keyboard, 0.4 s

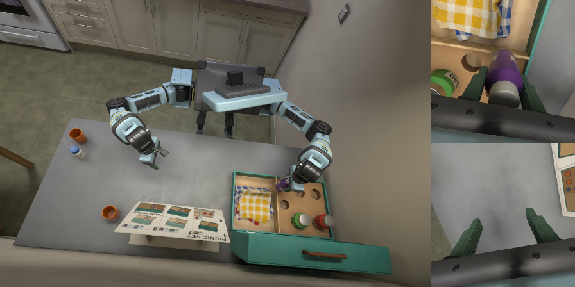R -141 927 347, 24 97 -2, -15 1 -99, 72. L 479 952 260, 0 100 1, 14 -1 99, 49. Base. Camera 1111, 12 90 43, 99 -13 0

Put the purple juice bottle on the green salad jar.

L> d20 f6 s51 e1 x3
